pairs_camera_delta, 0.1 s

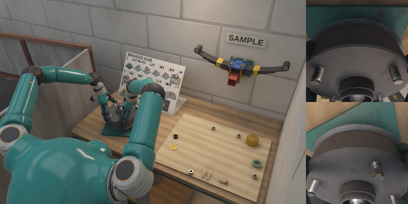R -130 82 1425, -15 67 72, -53 56 -63, 126, tips 0 -76 144, 12 64 149, -12 79 144. L -230 60 1458, 32 76 56, 19 -63 75, 126, tips 0 79 143, 12 -67 149, -12 -81 143. Base. Camera 1010, -4 -79 -61

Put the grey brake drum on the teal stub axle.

R: position x=-11 y=-2 z=+3 rotation rx=+0.7 ry=-0.1 rz=+0.5 grip=-10 thumb thumb_x=+0 thumb_y=+28 thumb_z=+7 index index_x=+0 index_y=-16 index_z=+3 middle middle_x=+0 middle_y=-27 middle_z=+8 | L: position x=+11 y=+3 z=-5 rotation rx=+0.5 ry=+1.1 rz=+0.1 grip=-6 thumb thumb_x=+0 thumb_y=-29 thumb_z=+8 index index_x=+0 index_y=+18 index_z=+3 middle middle_x=+0 middle_y=+26 middle_z=+8 | base forward=+0 left=+0 turn_left=+0.0
